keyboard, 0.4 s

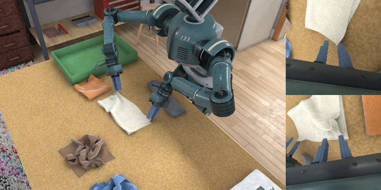R -127 955 1060, 21 80 -56, -53 58 62, 26. L 47 961 864, -43 82 -37, 63 57 54, 24. Base. Camera 999, 0 69 73, 100 -1 0

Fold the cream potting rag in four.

R> a8 r29 w23 i3 j3 L> d7 r19 w1 i6 q5 l4
